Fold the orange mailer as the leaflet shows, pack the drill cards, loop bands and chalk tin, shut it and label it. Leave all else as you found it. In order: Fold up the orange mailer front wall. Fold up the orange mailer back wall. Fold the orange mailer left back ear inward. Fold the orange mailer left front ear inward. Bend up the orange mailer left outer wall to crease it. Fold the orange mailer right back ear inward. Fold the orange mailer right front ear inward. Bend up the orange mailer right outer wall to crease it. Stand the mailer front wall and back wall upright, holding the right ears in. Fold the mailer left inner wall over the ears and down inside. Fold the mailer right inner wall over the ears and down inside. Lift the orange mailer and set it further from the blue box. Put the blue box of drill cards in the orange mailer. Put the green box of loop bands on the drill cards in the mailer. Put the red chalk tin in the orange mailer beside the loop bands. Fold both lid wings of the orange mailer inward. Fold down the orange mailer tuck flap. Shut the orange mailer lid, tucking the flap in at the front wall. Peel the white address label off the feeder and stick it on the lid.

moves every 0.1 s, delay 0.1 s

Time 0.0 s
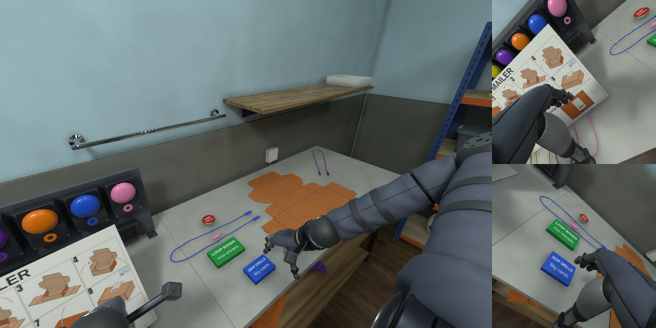C527 R526644356500600500435500576096t515488623i521606624m504606625r487607622l472604602e596539318 L440628300500600500565500424096t515512623i521394624m504394625r487393622l472396602e388579237 E459528

hold
E508502
E528506
E557512
E588518
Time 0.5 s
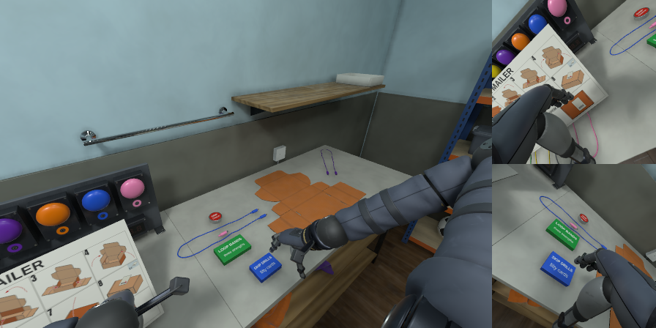C528 R531644355500600500437500578096t515488623i521606624m504606625r487607622l472604602e599539314 L443628302500600500562500422096t515512623i521394624m504394625r487393622l472396602e389579241 E461528

E617524
E639529
E653532
E657533
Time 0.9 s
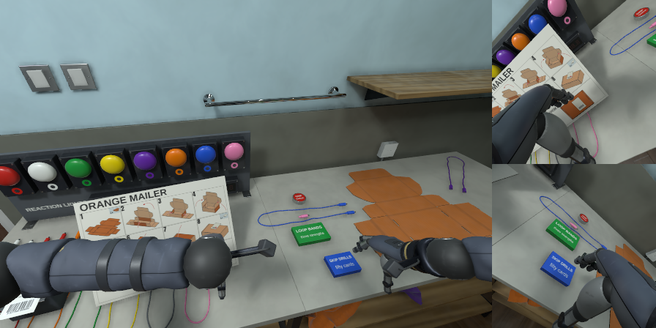C534 R594641321500600500486500599096t515488623i521606624m504606625r487607622l472604602e632536251 L491625320500600500514500401096t515512623i521394624m504394625r487393622l472396602e414576295 E491535

E651532
E636529
E613524
E583517
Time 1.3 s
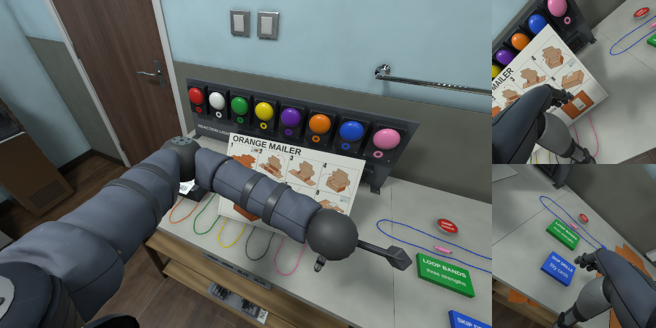C541 R632637255500600500542500591096t515488623i521606624m504606625r487607622l472604602e626533176 L546622310500600500458500409096t515512623i521394624m504394625r487393622l472396602e467573331 E524542

E549510
hold
hold
hold
